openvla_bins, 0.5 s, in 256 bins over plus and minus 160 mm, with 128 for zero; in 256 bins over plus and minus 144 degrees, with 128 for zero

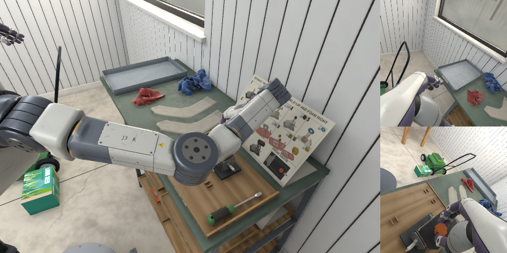R 146 29 806, 1 78 63, -81 -37 46, 20, tips 15 30 124, 24 65 125, 7 66 125, -10 43 56, -22 42 51. L -705 -350 911, 76 45 46, 19 53 -82, 96, tips 15 12 123, 21 -106 124, 4 -106 125, -13 -107 122, -28 -104 102. Camera 739, 0 -78 -63

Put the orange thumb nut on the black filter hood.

129 134 132 128 128 129 15 128 128 128 129 129 128 128 128 128 128 128 128 128 128 128 128 128 128 128 128 128 255 128 128 128 128 128 128 128 128 128 128 128 128 128 128 128
